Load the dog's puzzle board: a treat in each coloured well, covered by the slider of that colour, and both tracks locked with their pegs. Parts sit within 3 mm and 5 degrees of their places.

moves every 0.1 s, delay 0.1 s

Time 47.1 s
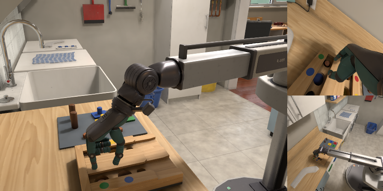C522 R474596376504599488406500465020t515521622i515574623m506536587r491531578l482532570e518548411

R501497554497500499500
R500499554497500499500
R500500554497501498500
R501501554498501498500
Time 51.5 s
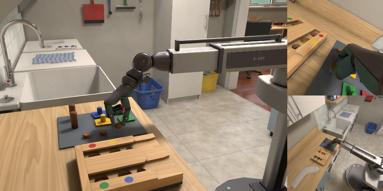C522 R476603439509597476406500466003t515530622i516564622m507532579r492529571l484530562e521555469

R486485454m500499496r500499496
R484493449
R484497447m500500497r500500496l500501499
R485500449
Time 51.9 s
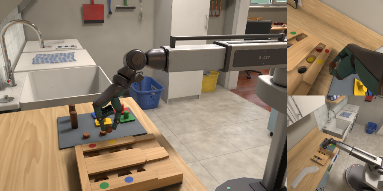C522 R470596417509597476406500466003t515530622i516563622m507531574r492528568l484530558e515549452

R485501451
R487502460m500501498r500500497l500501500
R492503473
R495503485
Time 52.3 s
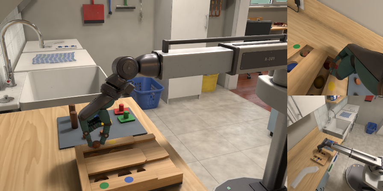C522 R464596398509597476406500466003t515530622i516563622m507532572r492528565l483531557e508549434

R498502494
hold
hold
hold
hold
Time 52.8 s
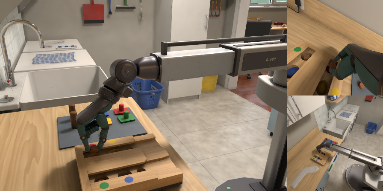C522 R463597395509597476406500466003t515530622i516563622m507532571r492528564l483531557e507550430

R499505501
R499511501
R499513501501500500500
R499512501
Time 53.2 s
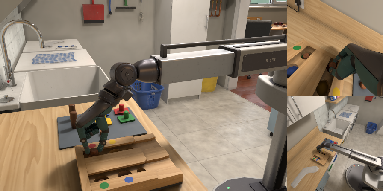C522 R463600395508597476406500466003t515530622i516563622m507532571r492528564l483531557e507552430

R499507500
hold
hold
hold
Rt499490500i500502500m500500499r500501498
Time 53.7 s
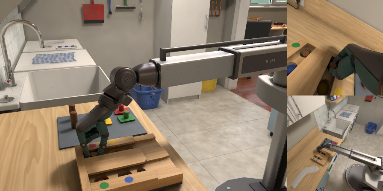C522 R463603395508597477406500466003t515530622i516563622m507532571r492528564l483531557e506555430

Rt499489501i499502500
Rt499489501
Rt499489500i499502500
Rt499490500i500502500
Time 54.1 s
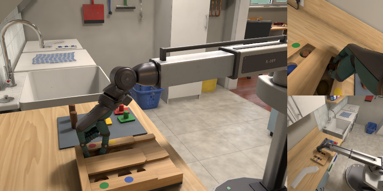C522 R463603395508597477406500466013t515521622i515565622m507533570r492529564l483531557e506555430

Ri500502500
R500500501
Rt499498500
Rt499501500
Rt499502500
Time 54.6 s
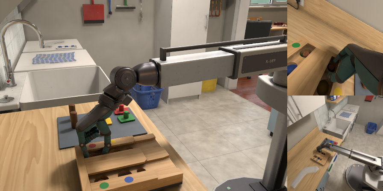C522 R463603395509597477406500466021t514514622i515567622m507533570r492529564l483531557e506555430

Rt499503500
Rt499503499
R500499501t501503500i499507501m500504517r499502514l499501514
R502493502i500506501
R504487506t502504500i500506500m499503513
R502485520i500505500m499501503
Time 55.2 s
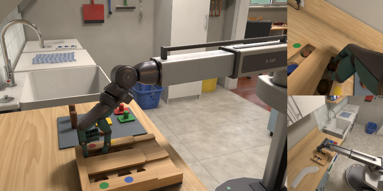C522 R464601396508597477406500466021t514518622i515572623m507536585r492530576l482532568e507554430

R500488535i500502500m500501501
R498492544t500501500
R497497549
R498500550i500499500
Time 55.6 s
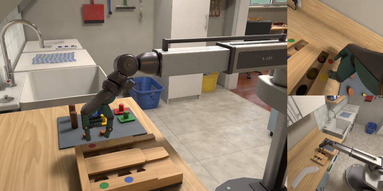C522 R464596411508597477406500466020t515521622i515575623m507537587r491531578l482532570e508550442

R498502550
R498507545499500500500
R498512538
R498514525
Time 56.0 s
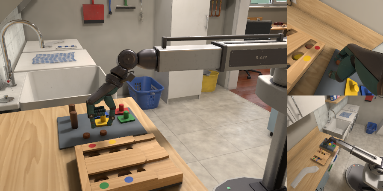C522 R463598431508597476406499466020t515521622i515574623m507537587r491531578l482532570e508551460

R499513513
R499508505
hold
hold
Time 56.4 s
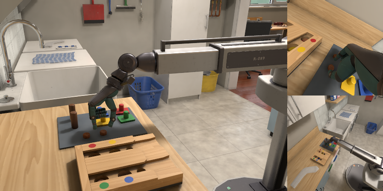C522 R463603436508597476406499466020t515521622i515574623m507537587r491531578l482532570e508555466

R500500501
hold
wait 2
R500506500
R500511500
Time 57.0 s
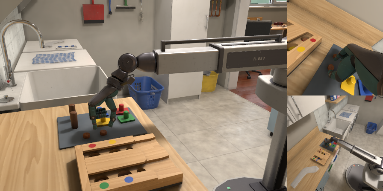C522 R463603436508597476406500466020t515521622i515574623m507537587r491531578l482532570e508555466

R499513500
R499511500
R500506500
R500502501
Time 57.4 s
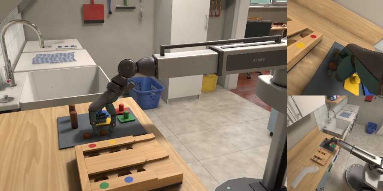C522 R463608436508597476406500466020t515521622i515574623m507537587r491531578l482532570e508560466

hold
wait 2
Rt500503500i500494500
Rt500504500i500492499
Rt500504500i500492499
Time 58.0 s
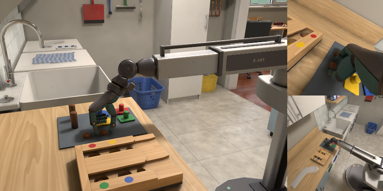C522 R463608436508597476406500466017t515522622i515571623m507537587r491531578l482532570e508560466

Rt500504500
Rt500504500i500499500
Rt500504500i500501500
Rt500504500i500501500
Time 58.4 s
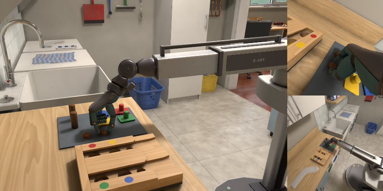C522 R463608436508597476406500466009t515527622i515565622m507537587r491531578l482532570e508560466

Rt500504500
Rt500505500
Rt500502499i500502500
Rt500505498i500496500m500499497r500500497l501500499
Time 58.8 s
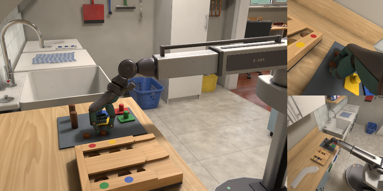C522 R463608436508597476406500466007t515530622i515567622m507537587r491531578l482532570e508560466

Ri501495499m500498496r500499496l502499496
R500496500t500503499i501496499m500498496r500499496
R500488499t500503499i501495499m500498496r500499496l501499496
R500479493t500504499m500498496r500499496l501500497
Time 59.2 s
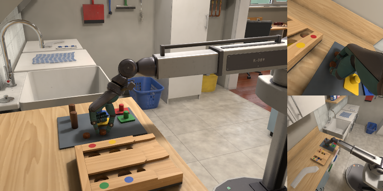C522 R463607436508597476406500466005t515531621i516567622m507535583r492530575l483531566e508559466

R502472481m500498496r500499496l501500497
R504474467m500499496r500499496l501500497
R505483456t500505499m500499496r500499496
R506493451t501506499i500495500
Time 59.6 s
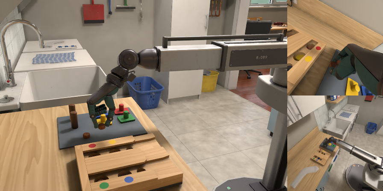C522 R464597428508597476406499466004t515531621i516566622m507533579r492529571l483531563e509551459

R508498450t501507498i500494499m500500497r500500497l501500499
R513499450i501492499m500500497r500500497l501500498
R517500452t501507498i501491498m500500496r500500496l500500498
R522500453t501508498m500500496r500500496l500500498
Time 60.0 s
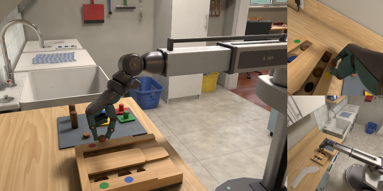C522 R469596404508597476406500466003t515532621i515566623m507533574r492529568l483531560e512549440

R526500455t501509497i501490498l500500498
R528500459t501510497m500500498r500500497
R528500462
R523502470t501511497i502489498
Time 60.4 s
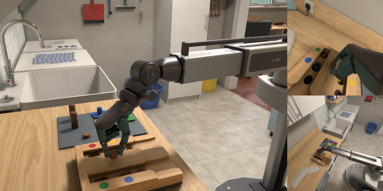C522 R479596387508597476406499466003t515532622i515566623m507533571r492529565l483531557e521549423

R516504480
R508503489
R503501496499499499500
hold
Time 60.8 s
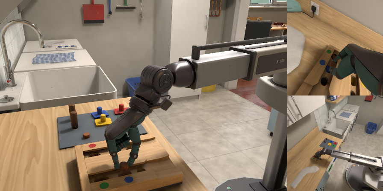C522 R486597376508597476406499466003t515532622i516566623m507533571r492528564l483531557e528550415

R499500501
hold
hold
hold
R499506501501500500500
